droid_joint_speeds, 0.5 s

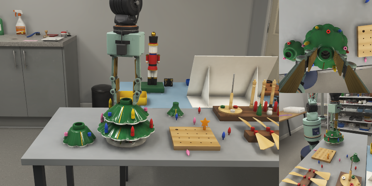R joints 4 25 118 0 37 -26, 661 -48 175, 0 0 -100, 37 -93 0, 58. Torso joints 16. Base. Camera -134 -677 513, 78 55 -30, 58 -81 1

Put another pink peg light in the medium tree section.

[0.03, -0.01, -0.12, 0.00, 0.13, 0.08, 0.86, 0.000, 0.000, 0.000, 0.000]
